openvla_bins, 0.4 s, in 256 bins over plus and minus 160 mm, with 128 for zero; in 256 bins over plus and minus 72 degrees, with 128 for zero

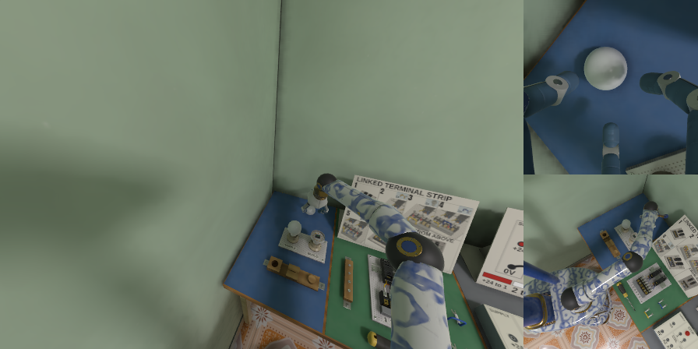R 254 162 876, 3 52 86, -9 85 -51, 64, tips 0 -42 147, 34 20 146, -34 19 146. Base. Camera 724, 0 -80 -59

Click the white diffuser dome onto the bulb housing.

129 129 133 128 128 128 128 128 128 128 128 128 128 128 128 128 128 128 128
